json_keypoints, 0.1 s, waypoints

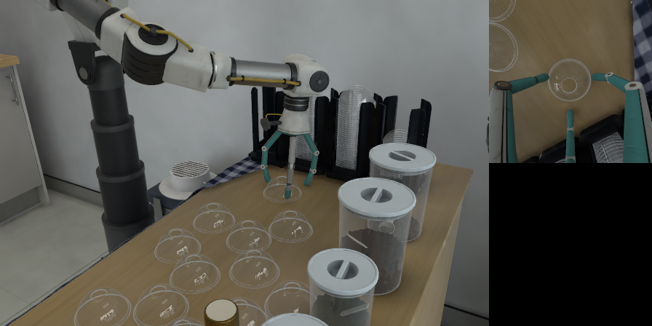R 525 81 20, -6 -10 -99, -46 88 -6, 102, tips 0 -57 199, 49 29 200, -50 29 200. Base. Camera 1008 -868 579, -49 76 -42, 85 52 -4
{"arm": {"points": [532.9, 92.5, 138.9, 553.5, 26.7, 23.3, 497.2, 134.4, 16.1], "thumb": [0.0, -57.2, 199.1], "index": [49.3, 28.7, 199.6], "middle": [-49.9, 28.7, 199.5]}, "base": [0.0, 0.0, 0.000]}

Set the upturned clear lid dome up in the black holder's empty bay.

{"arm": {"points": [534.3, 94.3, 140.8, 557.6, 32.6, 23.4, 501.1, 140.8, 18.9], "thumb": [0.0, -57.4, 199.1], "index": [50.2, 29.1, 199.6], "middle": [-49.9, 28.9, 199.6]}, "base": [0.0, -0.3, 0.000]}
